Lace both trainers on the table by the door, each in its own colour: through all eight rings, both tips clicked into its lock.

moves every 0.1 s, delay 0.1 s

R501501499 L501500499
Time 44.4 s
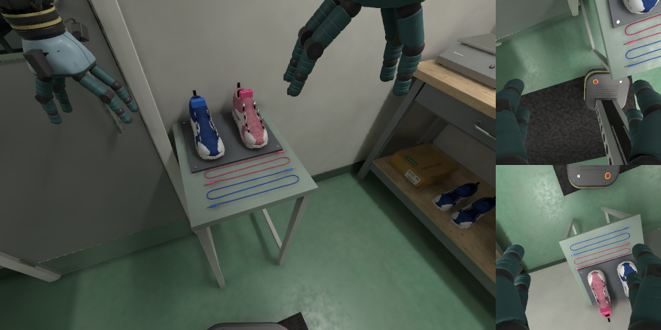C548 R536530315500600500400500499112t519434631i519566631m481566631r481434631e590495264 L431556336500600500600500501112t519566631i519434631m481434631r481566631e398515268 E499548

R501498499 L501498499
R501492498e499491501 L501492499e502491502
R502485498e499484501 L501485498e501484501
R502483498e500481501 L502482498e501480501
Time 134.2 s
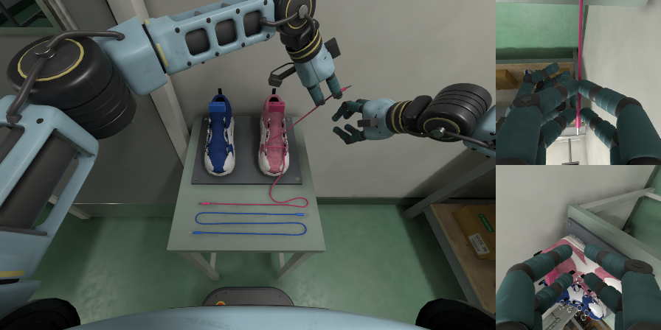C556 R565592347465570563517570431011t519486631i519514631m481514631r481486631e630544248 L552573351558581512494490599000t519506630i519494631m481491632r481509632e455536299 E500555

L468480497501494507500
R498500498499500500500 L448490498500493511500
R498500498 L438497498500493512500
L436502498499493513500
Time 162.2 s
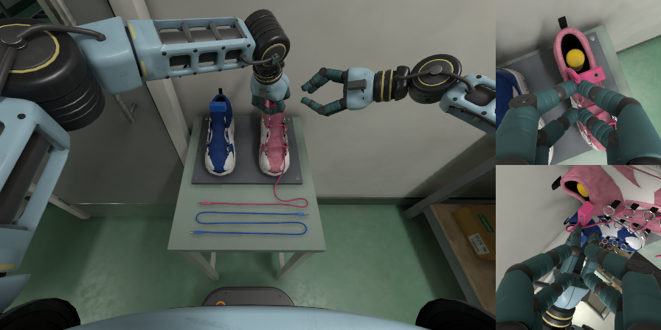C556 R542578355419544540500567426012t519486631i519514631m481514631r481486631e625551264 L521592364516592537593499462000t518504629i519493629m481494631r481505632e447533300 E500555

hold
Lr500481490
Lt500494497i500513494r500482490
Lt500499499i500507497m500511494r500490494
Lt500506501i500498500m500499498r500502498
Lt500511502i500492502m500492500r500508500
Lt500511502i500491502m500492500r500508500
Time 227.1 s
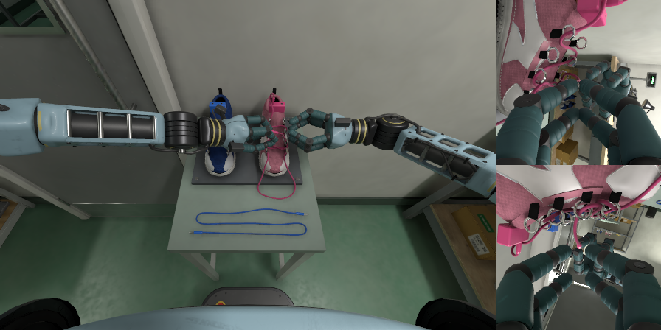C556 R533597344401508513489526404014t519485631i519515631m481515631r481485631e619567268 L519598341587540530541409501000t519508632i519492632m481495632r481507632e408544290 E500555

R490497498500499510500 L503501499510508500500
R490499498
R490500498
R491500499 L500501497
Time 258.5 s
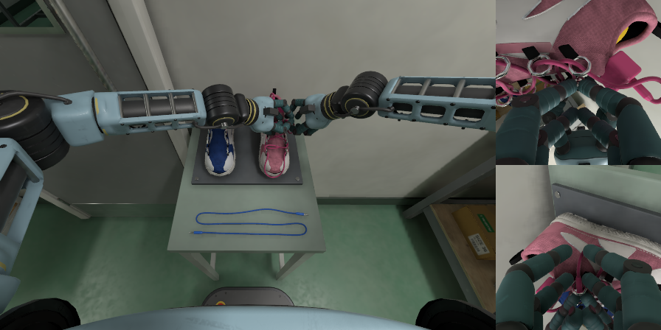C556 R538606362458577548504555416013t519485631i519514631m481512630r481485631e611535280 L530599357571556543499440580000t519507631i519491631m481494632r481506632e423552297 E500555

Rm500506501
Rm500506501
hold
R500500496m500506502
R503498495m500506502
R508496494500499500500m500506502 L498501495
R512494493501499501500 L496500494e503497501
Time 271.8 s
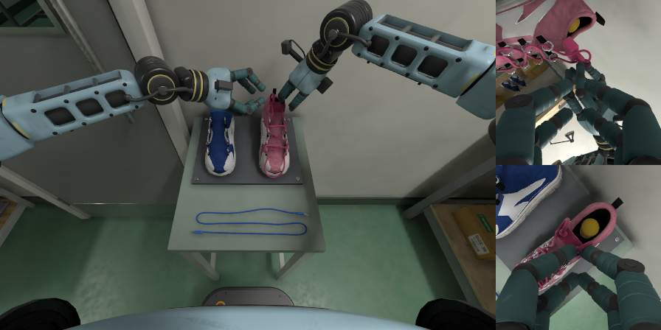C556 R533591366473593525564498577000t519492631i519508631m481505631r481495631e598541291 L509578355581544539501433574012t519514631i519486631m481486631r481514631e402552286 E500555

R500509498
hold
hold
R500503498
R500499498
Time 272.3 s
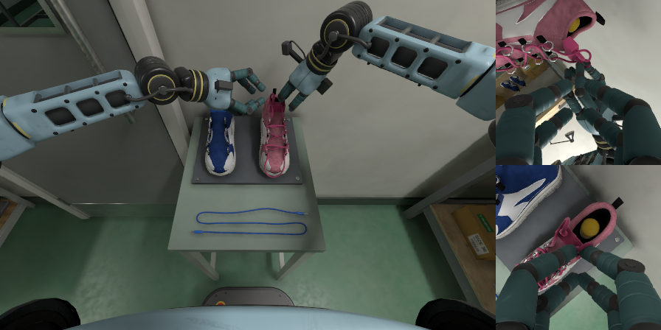C556 R533591366473593525564498577000t519492630i519508631m481505631r481495631e599541291 L509578355581544539501433574012t519514631i519486631m481486631r481514631e402552286 E500555

R499497498
R499497498
hold
hold
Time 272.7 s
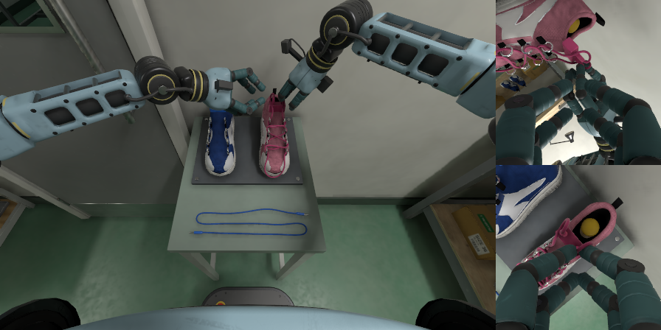C556 R533590365474593524564499577000t519491631i519508632m481505631r481495631e598541291 L509578355581544539501433574012t519514631i519486631m481486631r481514631e402552285 E500555

hold
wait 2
R500500498t500510495i500483491m500484491r500516491 Lt500503500i500497500m500497500r500503500
Rt500503498i500494496m500495496r500505496
R500501497t500494500i500506499m500508499r500492499 Lt500502500m500498500
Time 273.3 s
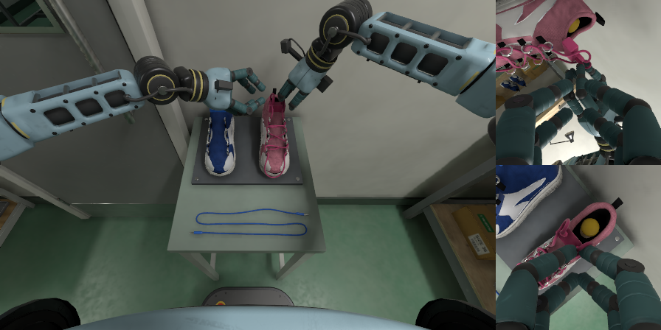C556 R533590365474593524564499577000t519491631i519508632m481505631r481495631e598541291 L509578355581544539501433574014t519515631i519485631m481485631r481515631e402552285 E500555

R500500497t500491501i500510500m500512500r500488500 L500501497r500501500
R501497497t500490501i500511500 L497503494499499500500
R501494497t500494501 L494505490498499501500
R502489496t500498500i500506500 L489507486497499502500
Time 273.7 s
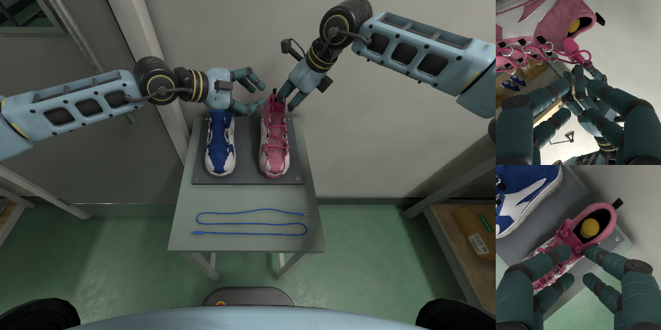C556 R533590365473593524564499577017t518482631i519516631m481516631r481484631e598540291 L509578354581544539500434575017t519517631i519483631m481484631r481517631e401552284 E500555

R504484495 L486509484496499503500
R508478492t500501500i500501500m500501500r500499500 L484510482495499503500
R510473488500501500500i500498500 L484511481494499503500
R509474482499505500500e503490496 L484511481494499503500
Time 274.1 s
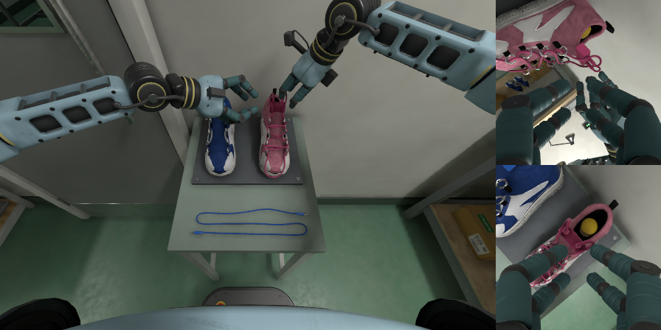C556 R535583364473593524564498577022t518482631i519520631m481518631r481482631e600538289 L503581349579548538501437578017t519517631i519483631m481484631r481517631e397552280 E500555

R504478476498511501500e503487495 L484510482495499503500
R496490474498516501500e500491498 L484510482495499503500e494500494
R488501474497520501500 L484510482495499503500
R483508476497522501500 L484510482494499503500
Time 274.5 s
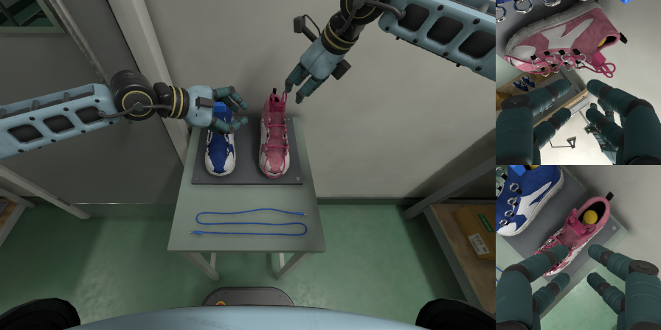C556 R536577358475593526572500569020t518482631i519518631m481518631r481482631e603534286 L498584344577553536502442582017t519517631i519483631m481484631r481517631e393551277 E500555

R481510476496522501500 L484511483494499503500
R481511476496522501500 L484511482494499503500
R482511475497523502500 L484511482495499503500
R482511475497523502500 L484511482495499503500
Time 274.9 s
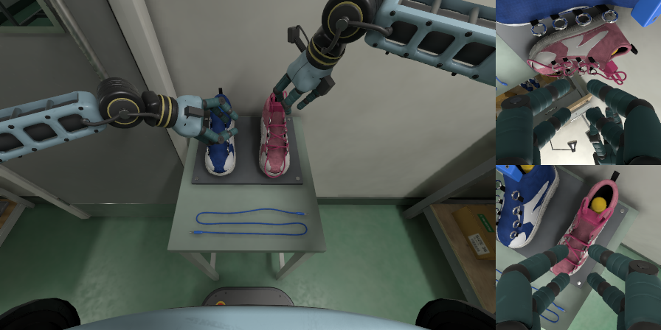C556 R529580349482594528589504545020t518482631i519518631m481518631r481482631e602532287 L492588338575558533502449586017t519517631i519483631m481484631r481517631e389551270 E500555

R482510476497523502500 L484511482495499503500
R482510476496522501500 L484511482494499503500
R482510476497522501500 L484511482494499503500
R482511476497522501500 L484510483494499503500
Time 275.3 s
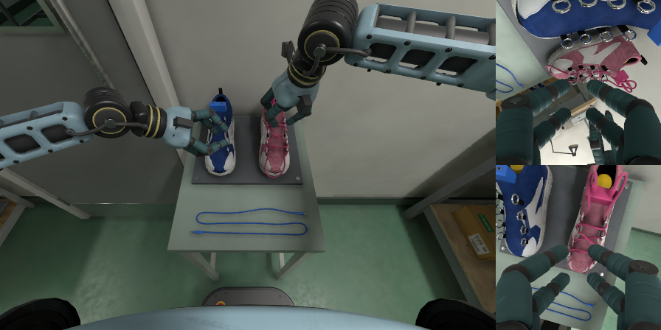C556 R523583341488595529598506518020t518482631i519518631m481518631r481482631e598531289 L486592332572562530503454589017t519517631i519483631m481484631r481517631e385551265 E500555

R482511476497523502500 L484510482495500503500
R482511476497523502500 L484511482495500503500
R482511476496523502500 L484511482495499503500
R482510476496522501500e476498510 L484511483494499503500
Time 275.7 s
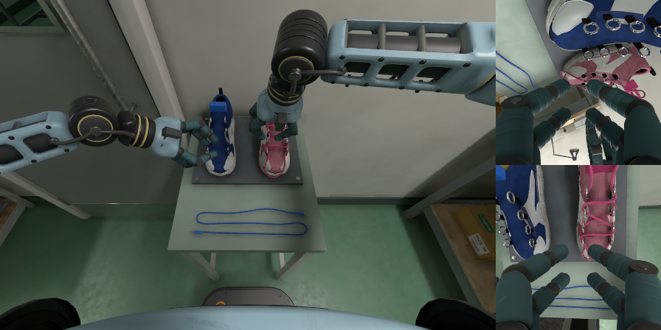C556 R516587333495596528599508490019t518482631i519518631m481518631r481482631e592530292 L480595327570566526504460592017t519517631i519483631m481484631r481517631e383551259 E500555

R482510476497522501500 L484510483494499503500
R482510477497522501500 L484510483494499503500
R482511476497523502500 L484510482495499503500
R482511476497523502500 L484511482495499503500
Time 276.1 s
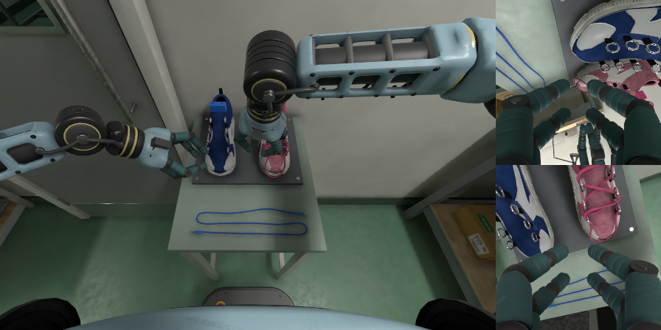C556 R510591326501597525593509464019t518482631i519518631m481518631r481482631e584528295 L474599321567570523503467594017t519517631i519483631m481484631r481517631e381551253 E500555

R483511476497523502500 L485511483495499503500
R483511477497522502500 L485511483495499503500
R483510477496522502500 L485511483494499503500
R482510477496522502500 L484510483494499503500
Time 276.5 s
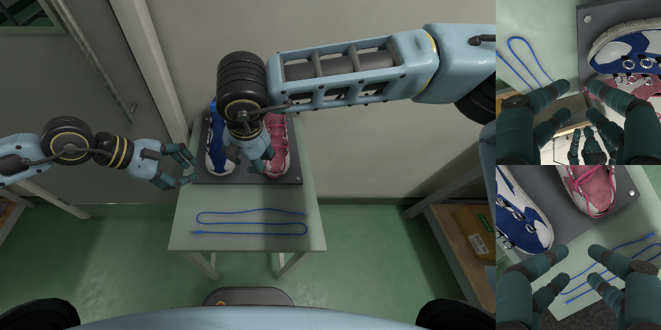C556 R504594318505598521579509440019t518482631i519518631m481518631r481482631e576529297 L468603315565574519503472596017t519517631i519483631m481484631r481517631e379550247 E500555

R482510476497523501500 L484510482494499503500
R482511476497523501500 L484511482495500503500
R483511476497523501500 L484511482495500503500
R483511477497522502500 L484511482495499503500
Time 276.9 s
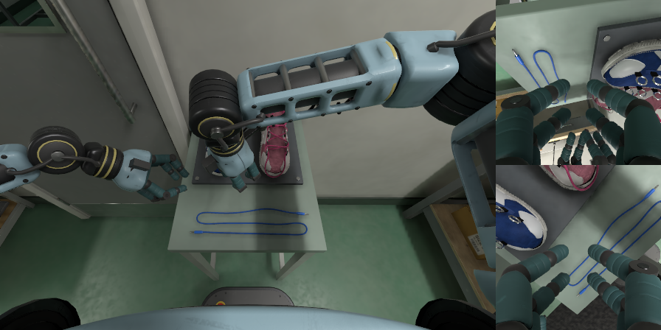C556 R497598310509599515559507420019t518482631i519518631m481518631r481482631e567530299 L462606310562577515503479598017t519517631i519483631m481484631r481517631e378550241 E500555

R483510477497522502500 L484510483494499503500
R483510476497522502500 L484510483494499503500
R483510476497522502500 L484510483494499503500
R483511477497523502500 L484511482495499503500
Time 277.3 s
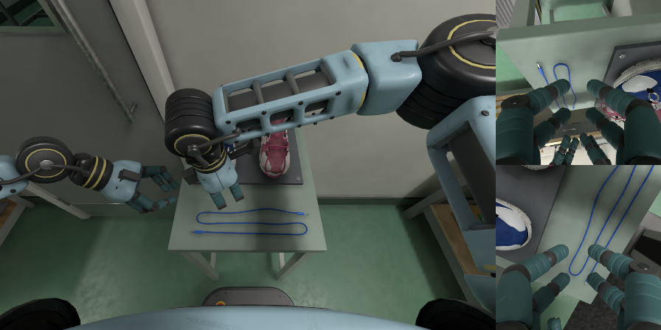C556 R492601303510599509539505408019t518482631i519518631m481518631r481482631e561532299 L457610305560579511502485599017t519517631i519483631m481484631r481517631e378549237 E500555

R483512477497522502500 L484511482495499503500
R481516478497522502500 L484511483495499503500
R480522479497520502500 L484511483494499503500
R480531485498514501500 L484511483494499503500
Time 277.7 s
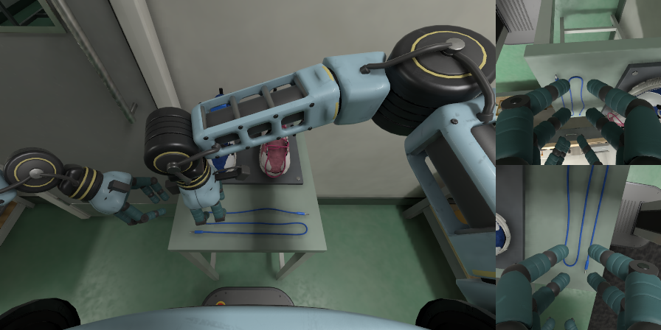C556 R484606295510600502509502400019t518482631i519518631m481518631r481482631e552536299 L450614298557582506501492600017t519517631i519483631m481484631r481517631e378548230 E500555

R482537491499507501500 L485510483495499503500
R485536496 L486509485496500503500
R488530498 L489507487496500503500
R493519498 L494505491
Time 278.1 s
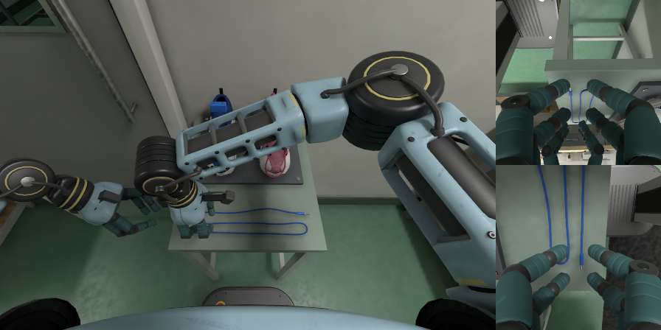C556 R478618292509600500500500400019t518482631i519518631m481518631r481482631e545543298 L445617293554584502500498600017t519517631i519483631m481484631r481517631e378547226 E500555

hold
L500501498
R501501499
hold
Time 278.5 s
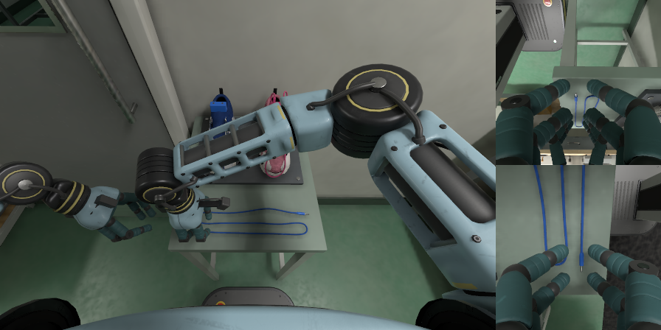C556 R476621292509600500500500400019t518482631i519518631m481518631r481482631e544544298 L444618292553585500500500600017t519517631i519483631m481484631r481517631e378547226 E500555

R501501499t500506500i500496500m500495500r500506500 L500501498
R502504498 L501508498500500502500
R504507497t500506500i500496500m500495500 L501515497500500504500
R506511496t500506500i500496500m500495500r500506500 L502524496500500506500
R507514496500501500500t500506500i500496500m500495500r500506500 L503530495500500507500
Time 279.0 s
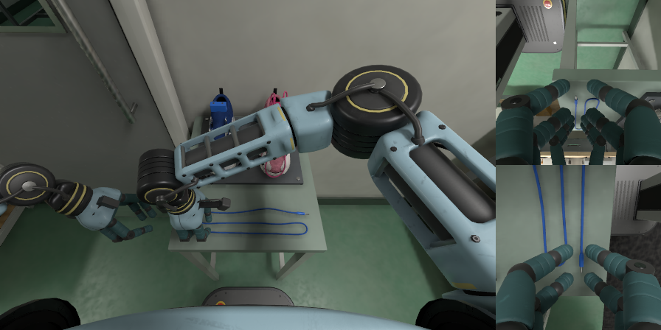C556 R477623292509600500500500400011t518488631i519515631m481514631r481487631e544544298 L443620292551586500500500600017t519517631i519483631m481484631r481517631e378547227 E500555

R507514496t500506500i500496500m500495500r500506500 L504530495500500507500
R505513496t500505500i500496500m500494500r500506500 L506526496
R504512497i500496500m500495500 L507520497501500503500
R502510498i500496501m500496500 L507516498
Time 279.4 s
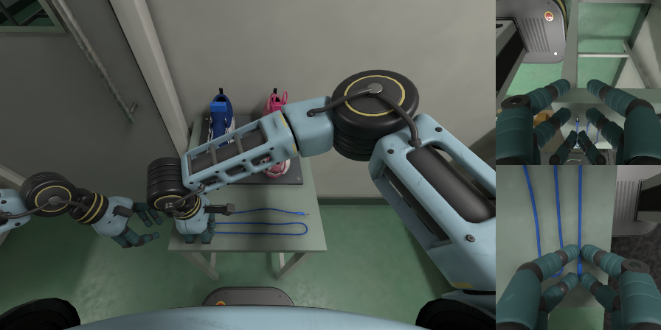C556 R479628291509600500499500400000t518495632i519510631m481508632r481494632e545547298 L445631291545589499500500600017t519517631i519483631m481484631r481517631e378550233 E500555

R501507498i500495500 L506512498
R501506498t500502499i500498499m500496498r500504498 L505509499
Ri500497498m500495498r500505498
L502503498
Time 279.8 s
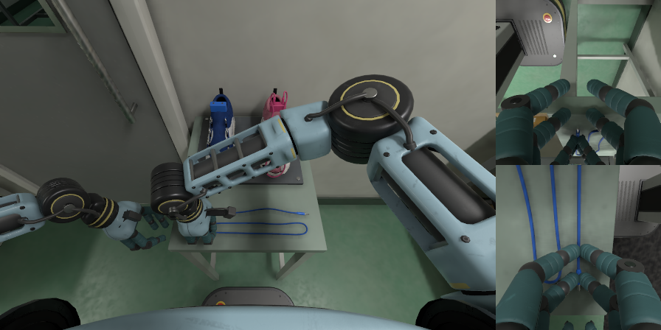C556 R479630290509600500499500400000t518495632i519509632m481507632r481494632e545548298 L447635291544590500500500600017t519517631i519483631m481484631r481517631e378551236 E500555

Rt500506498i500494497m500494497r500507497
Rr500506497
Rt500505498m500495497
Ri500495498m500496498r500505498
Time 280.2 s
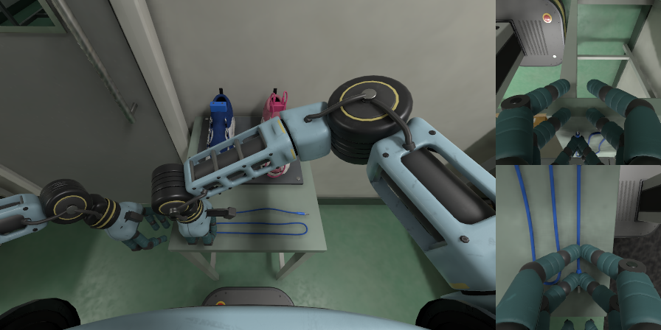C556 R479630290509600500499500400000t518497632i519509631m481506631r481495631e545548298 L447635291544590500500499600017t519517631i519483631m481484631r481517631e378551236 E500555

Rt500501499i500497499m500499499r500501499
R502501499
Ri500496498r500501498
Rt500503498i500495498m500498498r500502498
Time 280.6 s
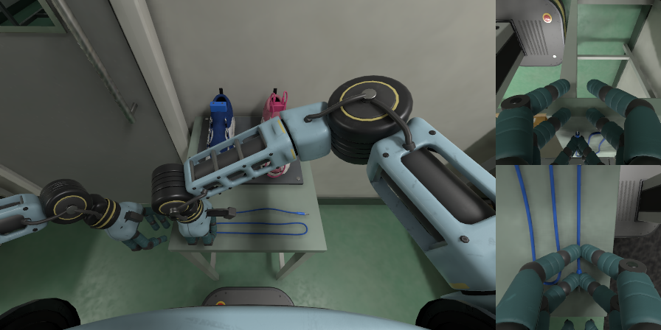C556 R479630290509600500499500400000t518496631i519509631m481506631r481495631e545548298 L447635291544590500500499600017t519517631i519483631m481484631r481517631e378551236 E500555

Rr500502498
Rt500504498
Rt500502499
hold
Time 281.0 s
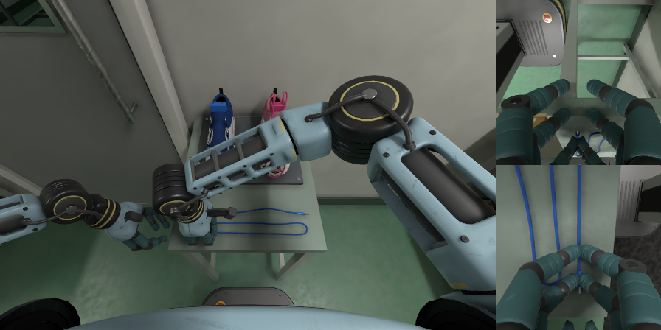C556 R479630291509600500499500400000t518496631i519509631m481507630r481494630e545548298 L447635291544590500500499600017t519517631i519483631m481484631r481517631e378551236 E500555

hold
R502502498
hold
R502503498
R500502498t500504498i500496498m500499499
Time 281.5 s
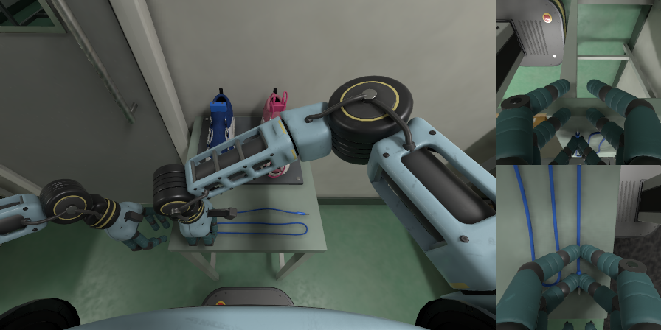C556 R479631290509600500499500400000t518496631i519509631m481506629r481495630e545548298 L447635291544590500500499600017t519517631i519483631m481484631r481517631e378551236 E500555

R496502498m500500499r500501499
R491502499t500504499m500501500r500500499
R486502499t500503499m500501500r500499500
R484502499i500496498m500501500r500498500
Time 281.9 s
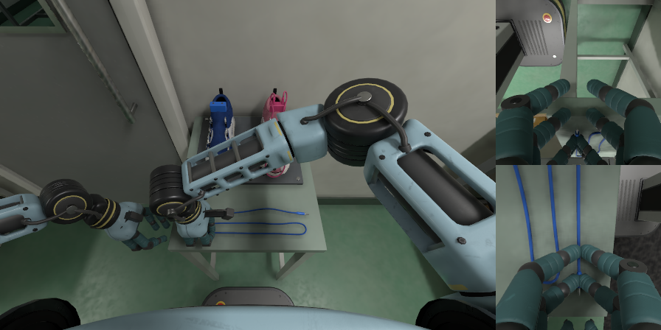C556 R476631291509600500499500400000t518496631i519509631m481506629r481495629e542549298 L447635291544590500500499600017t519517631i519483631m481484631r481517631e378551236 E500555

R482502499m500502500
R482502499i500497499
R482502499500499500500t500502499
R483502499500499501500
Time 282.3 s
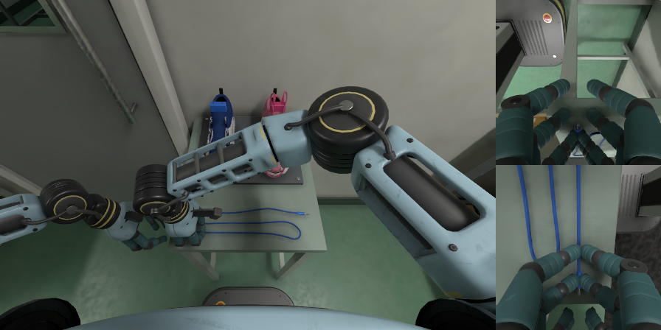C556 R470631291509600500499500400000t518496631i519509631m481507629r481494629e537551295 L447635291544590500500499600017t519517631i519483631m481484631r481517631e378551236 E500555

R484502499500500503500
R486502499501500505500
R488502499501500505500
R491502499500500505500
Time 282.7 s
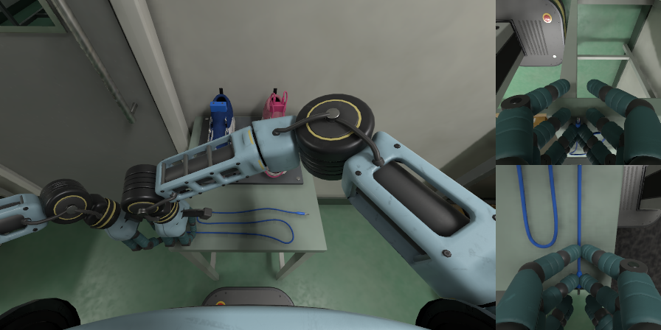C556 R464632291505600500500500400000t518496631i519509631m481508629r481493629e534552294 L447635291544590500500499600017t519517631i519483631m481484631r481517631e378551236 E500555

R494502499500500504500m500498501r500502501
Rt500503499i500496498m500497500r500503500
R499501498m500496500r500504500
Rm500496500r500504500
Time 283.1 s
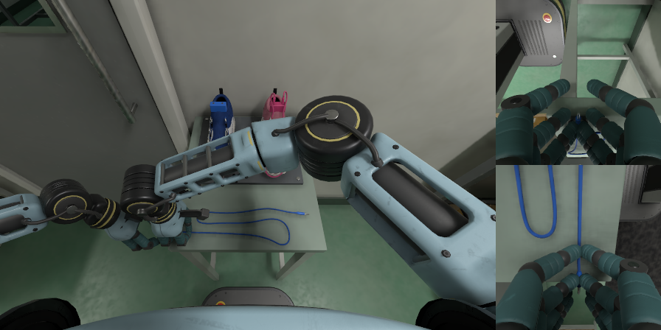C556 R462632291502600500500500400000t518497631i519509631m481508629r481494630e534552294 L447635291544590500500499600017t519517631i519483631m481484631r481517631e378551236 E500555

Rt500503499i500495499m500495500r500505500
R501502499r500505499
Rm500495499
hold
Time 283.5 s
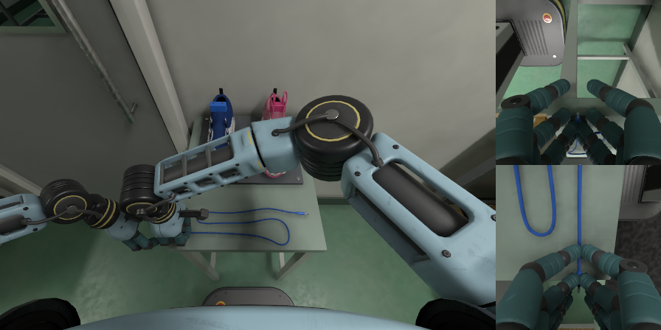C556 R462631291501600500500500400000t518496631i519509631m481507631r481494631e534552294 L447635291544590500500499600017t519517631i519483631m481484631r481517631e378551236 E500555

Ri500495498m500494498r500506498
R502503499500500500500
hold
hold
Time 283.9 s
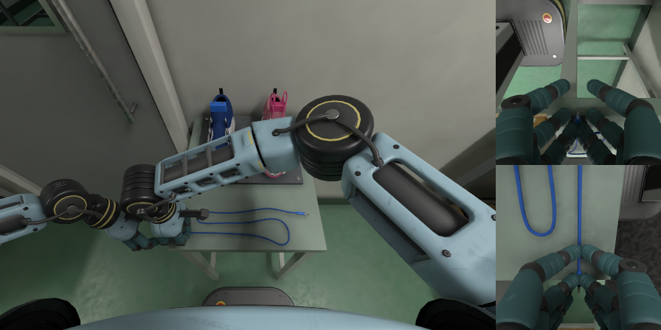C556 R462631291501600500500500400000t518496631i519509631m481507631r481494631e534552294 L447635291544590500500499600017t519517631i519483631m481484631r481517631e378551236 E500555

Rt500504498r500507498
hold
Lt500496500i500505500m500503500r500497500
Rt500504499m500494499 L501500499500501500500t500495500i500506500m500505500r500495500
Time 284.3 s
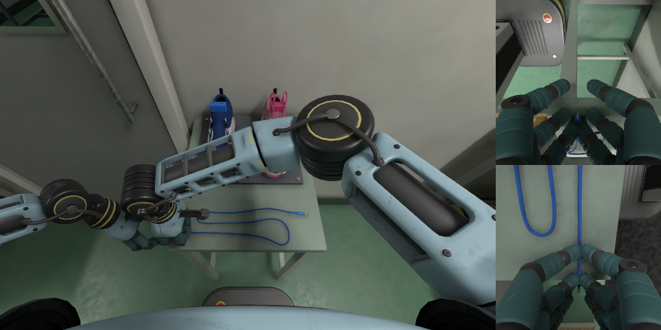C556 R462631291501600500500500400000t518497631i519509631m481507631r481495631e534552294 L447635291544590500500499600016t519516631i519484631m481484631r481516631e378551236 E500555

Rr500506498 L501500499500502500500t500495500i500506500
L501500499500503500500t500495500i500506500m500505500r500495500
L501501499t500495500i500506500m500505500r500495500
Rm500494498 Lt500495500i500506500m500505500r500495500
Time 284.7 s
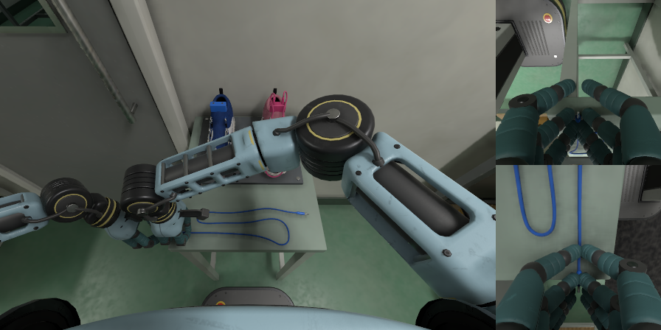C556 R462631291501600500500500400000t518497631i519509631m481506631r481494631e534552294 L447635291544590499503500600002t519509631i519491632m481490631r481511631e378551237 E500555

Lt500495500m500505500r500495500
Lm500501500r500495500
Lt500497498i500506497m500504498r500496498
Lm500505497r500495497
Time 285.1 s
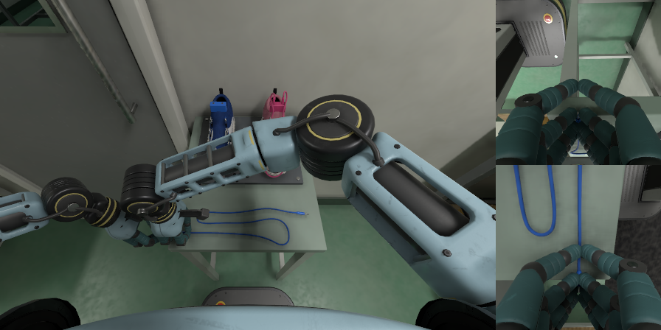C556 R462631291501600500500500400000t518497631i519509631m481506631r481494631e534552294 L447635291544590499503500600000t519506631i519493632m481491632r481508632e378551237 E500555

Lr500496497
Lm500505498
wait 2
R504499499t500503498m500495498r500506498
R506495499t500498499i500499499m500499499r500501499 Lt500498499
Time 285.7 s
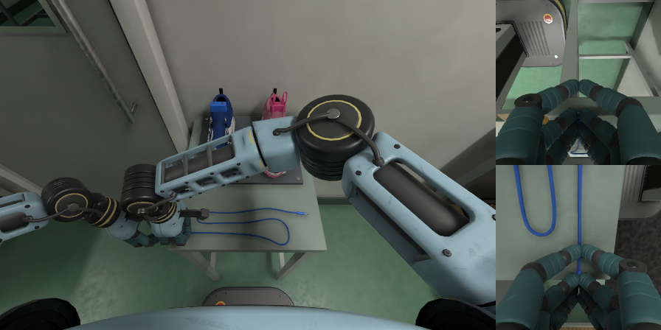C556 R462631291501600500500500400000t518497631i519509631m481506631r481494631e534552294 L447635291544590499503500600000t519507631i519494631m481492631r481508631e378551237 E500555

R509488499t500491500i500503500m500506500r500494500
R512483500t500489500i500506500m500509500r500490500
R518477504501499503500t500491500r500491500 L501497498i500504498
R524475509502499507500 L502493498
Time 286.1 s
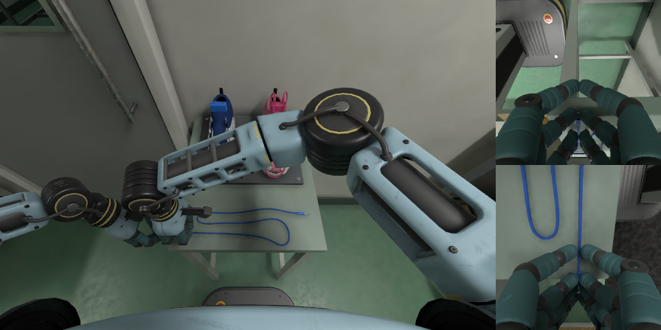C556 R465627291501600500500500400008t518488631i519513631m481512631r481489631e539548296 L447635291544590499503500600000t519507631i519494631m481492631r481508631e378551237 E500555

R532473518503498512500 L504488499
R537474524503497515500 L507483502
R540474528503496517500 L512477512502499497500
R541475529504496518500 L518472522505498495500
